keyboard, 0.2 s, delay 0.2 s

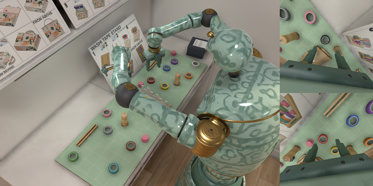R 82 940 1083, 0 100 0, 89 0 46, 60. L -82 924 908, 0 100 0, -3 0 100, 60. Base. Camera 1048, 0 73 68, 100 0 0

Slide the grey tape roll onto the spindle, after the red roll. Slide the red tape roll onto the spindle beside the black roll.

R> a2 f14 s5 L> a17 f7 s45 e1
